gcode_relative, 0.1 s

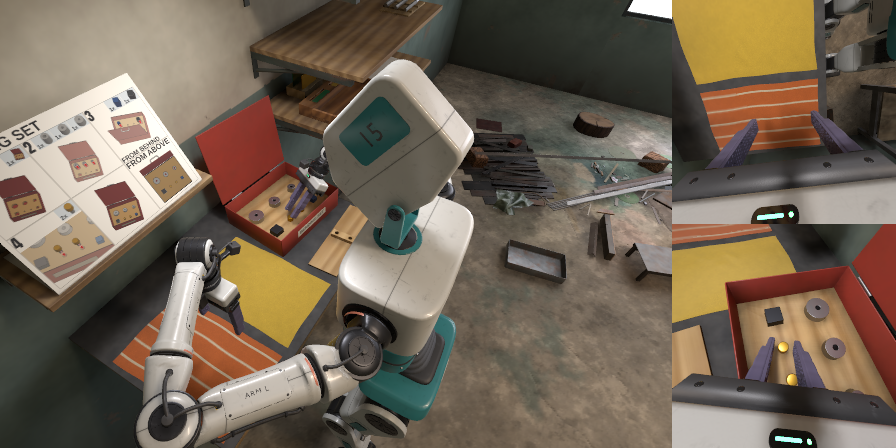R 527 -261 69, 31 53 -79, 87 -50 0, 34. L 396 242 204, 0 0 -100, -100 0 0, 98. Base. Camera -41 510 1039, 30 -60 -74, -88 -47 3

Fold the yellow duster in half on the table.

T1 G91 G1 X-1.6 Y6.0 Z16.8 A-1.4 B0.5 C0.9 S45.4
T2 G91 G1 X5.6 Y-7.4 Z-7.5 A0.0 B0.0 C0.0 S58.5
